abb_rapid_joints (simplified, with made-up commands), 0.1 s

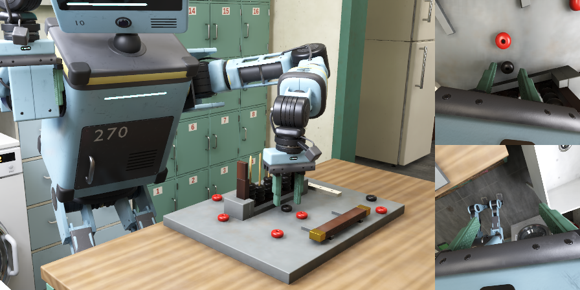R joints 31 127 31 127 138 -89 47, 314 -296 300, 0 0 -100, 0 -100 0, 110. L joints 135 40 -114 101 -80 74 38, 523 213 54, 0 -1 -100, -31 -95 1, 40. Torso joints 374. Base. Camera 1325 -510 476, -81 53 -26, 55 84 1
T_ROB_R: MoveAbsJ [31.2,127.5,31.1,126.9,138.4,-89.0,46.7], v10, fine, tool0;
T_ROB_R: g_MoveTo 110.0;
T_ROB_L: MoveAbsJ [135.3,40.4,-113.9,100.9,-80.2,74.4,38.3], v10, fine, tool0;
T_ROB_L: g_MoveTo 40.2;
Set_torso [374.4];
Set_base [0.0,0.0,0.0];

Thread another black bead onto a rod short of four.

T_ROB_L: MoveAbsJ [133.8,40.6,-114.5,101.1,-81.7,73.1,38.6], v100, fine, tool0;
Set_base [-0.1,0.2,0.0];
